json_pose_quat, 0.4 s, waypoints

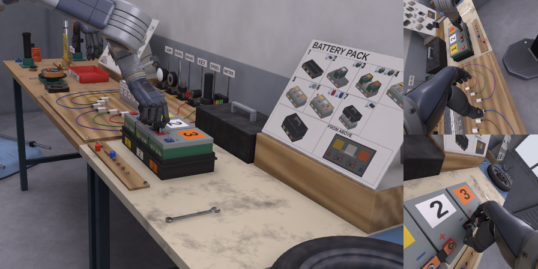R 473 -187 105, 0 0 -100, 32 -95 0, 7, tips 18 31 106, 18 62 108, 6 44 66, -10 41 59, -22 40 53. L 420 270 251, -7 25 -97, -25 93 26, 85, tips 15 3 124, 21 -97 125, 4 -97 125, -12 -98 122, -27 -94 107. Base. Camera -91 -1344 534, 50 80 -32, 86 -51 6
{"right": {"position": [0.473, -0.187, 0.105], "rotation": [0.001, -0.987, -0.163, 0.000], "gripper": 0.007, "thumb": [0.018, 0.031, 0.106], "index": [0.018, 0.062, 0.108], "middle": [0.006, 0.044, 0.066], "ring": [-0.010, 0.041, 0.059], "little": [-0.022, 0.040, 0.053]}, "left": {"position": [0.420, 0.270, 0.251], "rotation": [0.017, 0.128, -0.983, -0.130], "gripper": 0.085, "thumb": [0.015, 0.003, 0.124], "index": [0.021, -0.097, 0.125], "middle": [0.004, -0.097, 0.125], "ring": [-0.012, -0.098, 0.122], "little": [-0.027, -0.094, 0.107]}, "base": [0.000, 0.000, 0.000]}

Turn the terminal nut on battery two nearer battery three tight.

{"right": {"position": [0.477, -0.186, 0.109], "rotation": [0.003, -0.904, -0.427, -0.001], "thumb": [0.018, 0.031, 0.107], "middle": [0.006, 0.044, 0.074], "ring": [-0.010, 0.039, 0.063], "little": [-0.022, 0.039, 0.058]}, "left": {"little": [-0.028, -0.097, 0.106]}}
